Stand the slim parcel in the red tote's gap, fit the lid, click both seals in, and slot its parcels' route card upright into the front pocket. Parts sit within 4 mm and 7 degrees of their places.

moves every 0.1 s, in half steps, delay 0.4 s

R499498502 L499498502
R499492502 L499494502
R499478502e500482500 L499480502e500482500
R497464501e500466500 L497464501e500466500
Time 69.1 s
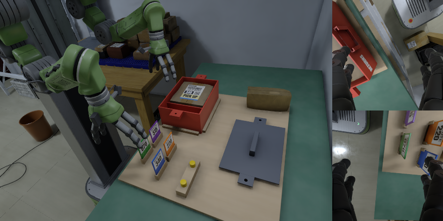C537 R444607368506600503595495470126t518426647i518574647m482574647r482426647e383566412 L475607463497599489447508585126t518574647i518426647m482426647r482574647e415567510

R497456501e500456500 L497454501e500456500
R497462501e499460502 L497460501e500460500
R499474502e499472502 L499474502e500472500
hold
L499498502
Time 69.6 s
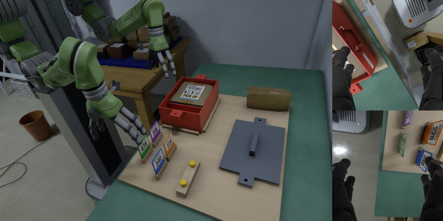C537 R444602368506600504595495470126t518426647i518574647m482574647r482426647e383562412 L475602463497599489447508585126t518574647i518426647m482426647r482574647e415563510

hold
R497498501
hold
B503498499
B511491495
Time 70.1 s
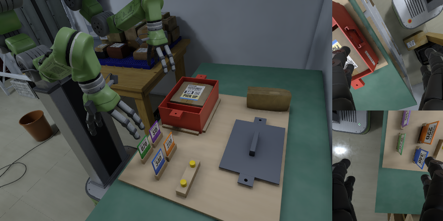C537 R444598368506600504595495470126t518426647i518574647m482574647r482426647e383557412 L475598463497599489447508585126t518574647i518426647m482426647r482574647e415557510

B522480491
B533470486
B541463483
B546460481
B546460481
B542463482
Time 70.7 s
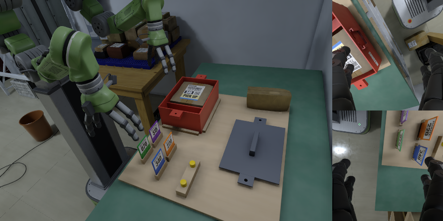C537 R444597364506600503595495468126t518426647i518574647m482574647r482426647e384556407 L476597459497599488448509585126t518574647i518426647m482426647r482574647e417557504

B534469485
B523478490
B512489495
hold
hold
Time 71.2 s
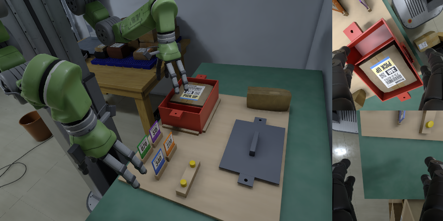C537 R448598332506600504593496463126t518426647i518574647m482574647r482426647e390556379 L486598425496599490453507588126t518574647i518426647m482426647r482574647e430557474

hold
hold
hold
hold
hold
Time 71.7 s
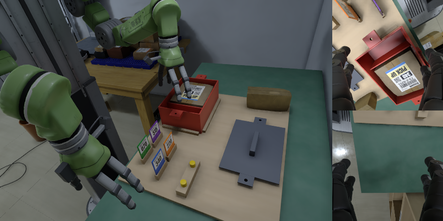C537 R448598320507600503592495461126t518426647i518574647m482574647r482426647e391556371 L488597412496599489456508589126t518574647i518426647m482426647r482574647e432557465

hold
hold
hold
L516500505500504500500t500496500i500504500m500504500r500496500
L536502504501510498500t500490500i500510500m500510500r500490500e525504480
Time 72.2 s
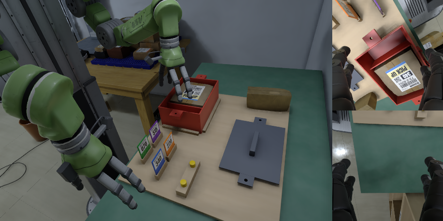C537 R449598320506600503592495461126t518426647i518574647m482574647r482426647e392556371 L488598412496599490456508589126t518574647i518426647m482426647r482574647e433557465

Re500500500 L564504504501518498500t500488500i500512500m500512500r500488500e544510469
Re500496500 L585506508502524497500t500490500i500511500m500511500r500489500e560508463
L602506512502526497500t500493500i500511500m500511500r500489500
L608508514503528495500t500495500i500511500m500511500r500489500
L610506515503530495500t500495500i500511500m500511500r500489500
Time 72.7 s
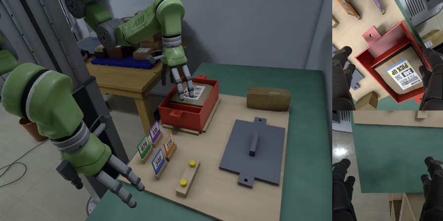C537 R448598321507600503592495461126t518426647i518574647m482574647r482426647e392557371 L492598413496599490458508591122t518569647i518431647m482431647r482569647e435557463

L611504513503530495500t500494500i500504500m500504500r500496500
L609506512503530495500t500493500i500504500m500504500r500496500e587474473
L609508512503530495500t500492500i500504500m500504500r500496500
L609506512503530495500t500499500i500508500m500508500r500492500
L609508512502530494500t500485499i500528496m500528496r500472496
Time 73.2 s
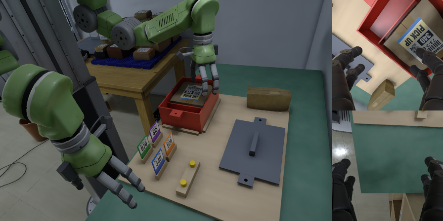C537 R449598321506600503592495461126t518426647i518574647m482574647r482426647e392556371 L517600415496600493481506598091t518556647i518449647m482449647r482551647e453556454

L609506512503530492500t500499500i500500499m500500499r500499500
L608506511502530494500t500499500i500493500m500493500r500507500
L605504511502530494500
L596506510502526494500
L576504509502520494500
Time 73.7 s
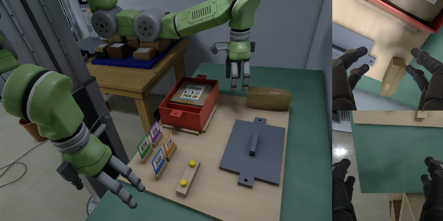C537 R449598320506600503592495461126t518426647i518574647m482574647r482426647e391556371 L546602418496600497508503600068t518546647i518461646m482461646r482539646e477550447

L550502504501514496500
L522500503501508496500
hold
L497498501
hold
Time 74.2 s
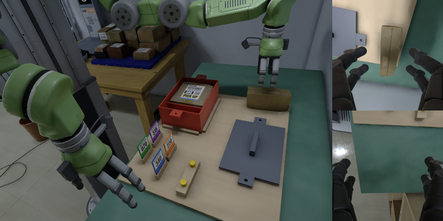C537 R449598321506600503592495461126t518426647i518574647m482574647r482426647e391556371 L570603421498600499530501595074t518545647i518455646m482455646r482545646e498540444

L497502498t500498499i500503500m500503500r500497500
L497514498t500495499i500505500m500505500r500495500
L497528498t500495500i500505500m500505500r500495500
L497540498t500495500i500505500m500505500r500495500
L497542498t500496500i500506500m500506500r500494500
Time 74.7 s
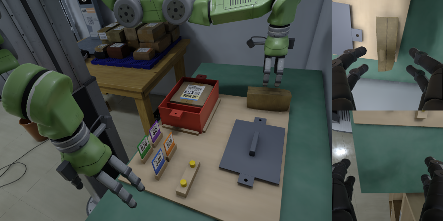C537 R448598321506600503592495461126t518426647i518574647m482574647r482426647e391556371 L575604421500600500535500594074t518545647i518455646m482455646r482545646e501538443

L497540498t500499500i500502500m500502500r500498500
L497534498
L496530499
L497524501
L497514501
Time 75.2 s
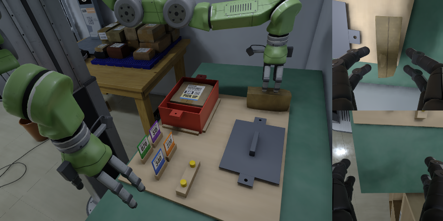C537 R449598321506600503592495461126t518426647i518574647m482574647r482426647e391556371 L575610420500600500535500594062t518539646i518460646m482460646r482540646e501541443

hold
hold
hold
hold
hold
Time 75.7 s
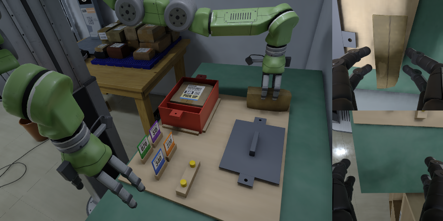C537 R449598321506600503592495461126t518426647i518574647m482574647r482426647e391556371 L575619420500600500535500594060t518538646i518462646m482462646r482538646e501544443

L496496502
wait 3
Lt500495500i500505500m500505500r500495500
hold
Lt500495500i500505500m500505500r500495500
Lt500495500i500505500m500505500r500495500
Lt500495500i500505500m500505500r500495500
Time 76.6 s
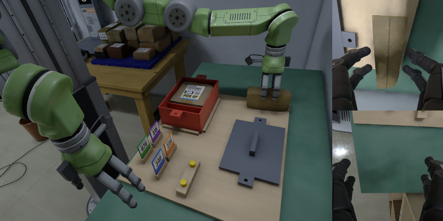C537 R449598321506600503592495461126t518426647i518574647m482574647r482426647e391556371 L574619420500600500534500594060t518538646i518462646m482462646r482538646e501544443

Lt500495500i500505500m500505500r500495500
Lt500498500i500503500m500503500r500497500
L496498499t500494498i500510498m500510498r500490498
Lt500488497i500517496m500517496r500483496
Lt500487496i500519494m500519494r500481494
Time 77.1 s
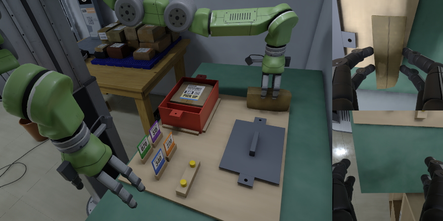C537 R449598321506600503592495461126t518426647i518574647m482574647r482426647e391556371 L574619420500600500535500594046t518531647i518469647m482469647r482531647e501544443

L497488501i500518495r500482495
L497472501m500518495
L497448501
L497424501
L493408500
L481406500
L456418495
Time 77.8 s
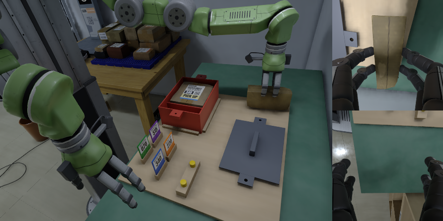C537 R449598321506600503592495461126t518426647i518574647m482574647r482426647e391556371 L574617420500600500535500594043t518529646i518471646m482471646r482529646e501544443

L426438489500502500500
Re502502497 L402462486500504500500e420514505
L390480485501504498500
L386490485500504500500
L385494486500504500500
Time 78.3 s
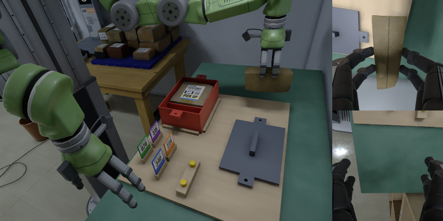C537 R449598321506600503592495461126t518426647i518574647m482574647r482426647e391556371 L571596420501600499534500594043t518529646i518471646m482471646r482529646e496539444

L387492486498506499500
L387494486498506499500e414530518
Re501502498 L386494485500504500500e420540519
L386494485500504500500
L387492486500504500500
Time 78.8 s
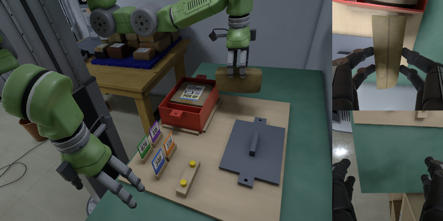C537 R448598321506600503592495461126t518426647i518574647m482574647r482426647e391556371 L541590416504600499538500592043t518529646i518471646m482471646r482529646e473545447

L385492486500504500500
L387494486498504499500
L392494486498504499500
L411504490499504502500
L444520494
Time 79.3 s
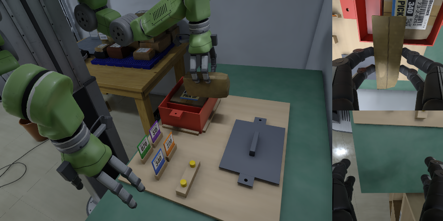C537 R449598320506600503592495461126t518426647i518574647m482574647r482426647e392556371 L513588412506600498542500591043t518529646i518471646m482471646r482529646e451553453

L472524499501502503500
L490514501
hold
hold
hold
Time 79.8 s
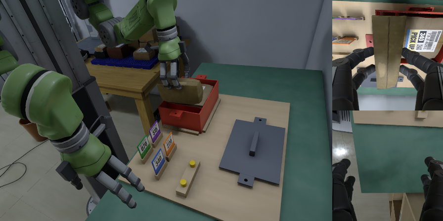C537 R448598321506600503592495461126t518426647i518574647m482574647r482426647e392556371 L493589410507600496544500590043t518529646i518471646m482471646r482529646e437556461

hold
L499498502
hold
hold
L499500502
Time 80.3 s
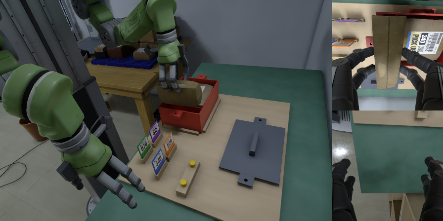C537 R449598320506600503592495461126t518426647i518574647m482574647r482426647e392556371 L492591409507600497545500590043t518529646i518471646m482471646r482529646e436557462

hold
hold
L498504503
L498512503499500497500
L498516503
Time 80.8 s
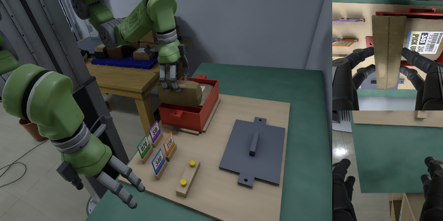C537 R449598320506600503592495461126t518426647i518574647m482574647r482426647e392556371 L492591409507600497545500590043t518529646i518471646m482471646r482529646e436557462

L498514503
L493508500498500499500
L488504497
L492506497501500503500
L501512498504500508500
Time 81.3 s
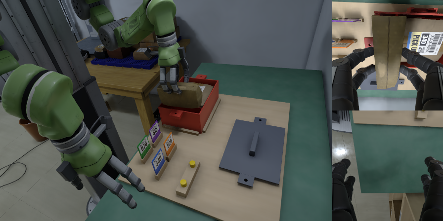C537 R449598320506600503592495461126t518426647i518574647m482574647r482426647e392556371 L492594410508600496545500589043t518529646i518471646m482471646r482529646e436559463

L507514497505500510500
L507518497503500509500
L506528499
L503538499
L500544500500500500500
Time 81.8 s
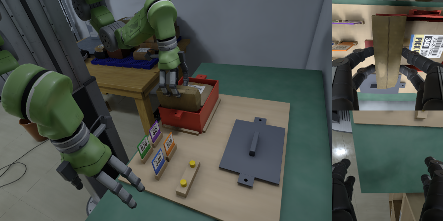C537 R448598321506600503592495461126t518426647i518574647m482574647r482426647e392556371 L491597409505600498545500589043t518529646i518471646m482471646r482529646e436560462

L499544502
L498534499
L497522498
L497510498
hold
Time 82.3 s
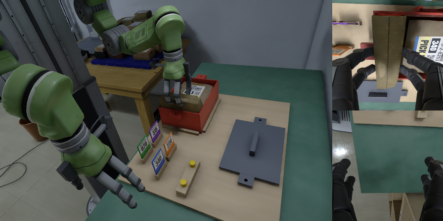C537 R449598320506600503592495461126t518426647i518574647m482574647r482426647e392556371 L492606408501600499545500590043t518529646i518471646m482471646r482529646e438563460

hold
hold
L496498495t500494499i500509498m500509498r500491498
L494498491t500499500i500500501m500500501r500499500
L492500490496500502500t500501500i500499500m500499500r500501500
L494502491492500504500i500498500m500498500
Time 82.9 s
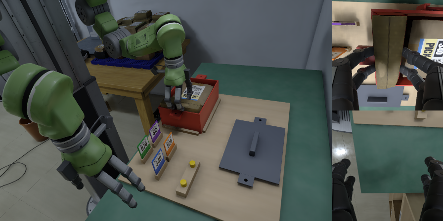C537 R449598321506600503592495461126t518426647i518574647m482574647r482426647e392556371 L492610408501600499545500590043t518530646i518471646m482471646r482530646e438566461

L493504493486500507500t500500499i500497500m500497500r500499500
L494504494483500508500i500496500m500496500r500499500
L495506497480500508500t500502500i500493500m500493500r500502500
L496506499480500508500r500501499
L497506501482500510500i500495500
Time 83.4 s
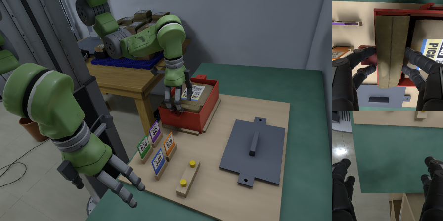C537 R449598321506600503592495461126t518426647i518574647m482574647r482426647e392556371 L492611407499600496544504589049t518535647i518470646m482470646r482535647e438567460

L497504501485500509500m500498500r500498499
L499502504490500505500t500499500i500502500m500502500r500498500
L501500510t500494499i500509499m500508499r500491499
L502498511t500489498i500516497m500515497r500484498
L502496511t500486498i500516497m500516497r500481497
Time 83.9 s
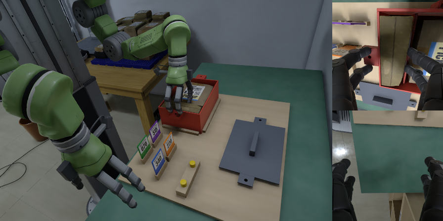C537 R449598321506600503592495461126t518426647i518574647m482574647r482426647e392556371 L491612406492598481543521588062t518541647i518463646m482463646r482541646e436570462

L501498510t500502501i500492501m500492501r500504501
Lt500507502r500511502
Lt500508501i500486502r500512502
hold
L499496502t500502500m500497500r500502500
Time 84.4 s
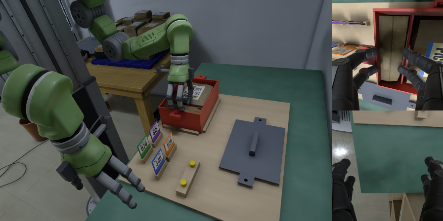C537 R448598320506600503592495461126t518426647i518574647m482574647r482426647e392556371 L492612408490597478543525587038t518531645i518476644m482476644r482528645e436570463

L499482502t500503500i500497500m500497500r500503500
L497466501t500502500
L500446500500502500500
L502436497500504500500
L518452488504516498500
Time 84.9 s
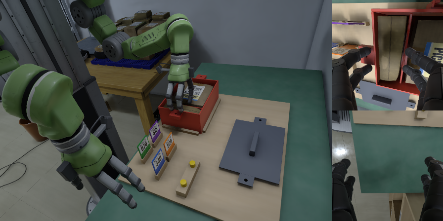C537 R449598320506600503592495461126t518426647i518574647m482574647r482426647e392556371 L492612408490597478543524587059t518538647i518462646m482463646r482538647e435570463

L534478477508530496500
L545498467509538494500
L546506466509538494500
L546510466509538494500
L545512467507538493500
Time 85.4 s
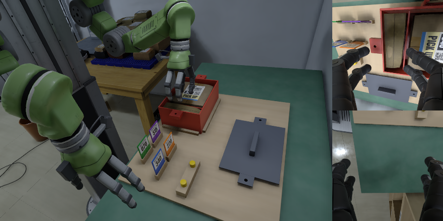C537 R448598321506600503592495461126t518426647i518574647m482574647r482426647e392556371 L495600407490597480550522584063t518540647i518460646m482460646r482540647e439564461

L545512467507540493500
L544512469508540491500
L545510467508538491500
L545510467507538493500
L545510467507538493500
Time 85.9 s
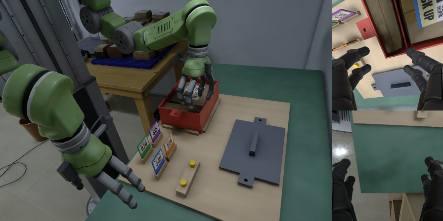C537 R449598320506600503592495461126t518426647i518574647m482574647r482426647e392556371 L506602399489599490574515566063t518540647i518460646m482460646r482540647e453559450

L545512467508538491500
L545512467508538491500
L544512469508538491500
L544512469507538493500
L544512469507538493500
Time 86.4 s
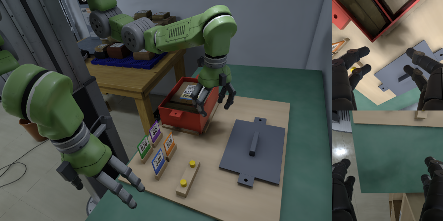C537 R449598320506600503592495461126t518426647i518574647m482574647r482426647e392556371 L519606389494600502594505533063t518540647i518460646m482460646r482540647e464555439

L545512467508538491500
L545512467508540491500
L542512468507540493500e528472461
Re501496498 L542512468507538493500e527474463
L541510470507536493500
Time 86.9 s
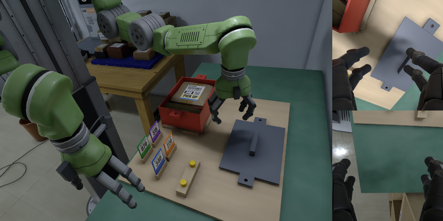C537 R449598320506600503592495461126t518426647i518574647m482574647r482426647e391556371 L531609381502599511600498500063t518540647i518460646m482460646r482540647e473550428

L539510473507534493500
L530506479504526493500
L519506489502518494500
L508502496499510497500
L502500501
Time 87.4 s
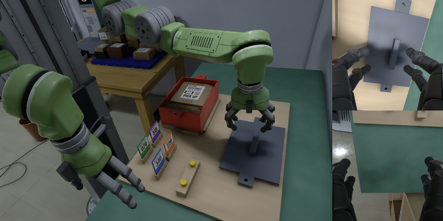C537 R449598320506600503592495461126t518426647i518574647m482574647r482426647e391556371 L542612373511598517595495469063t518540647i518460646m482460646r482540647e480544418

hold
hold
hold
hold
L499514502t500494500i500506500m500506500r500494500
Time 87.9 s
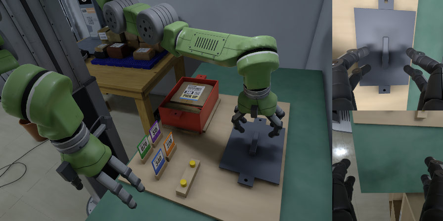C537 R448598320506600503592495461126t518426647i518574647m482574647r482426647e391556371 L547613370516597517589493455063t518540647i518460646m482460646r482540647e483542414

L497530501t500489500i500511500m500511500r500489500
L496544502t500488500i500512500m500512500r500488500
L496550502t500488500i500512500m500512500r500488500
L499548502500500500500t500498500i500502500m500501500r500498500
L499540502t500492498i500512497m500512497r500488497
L499532502t500498500i500502500m500502500r500497500e509494489
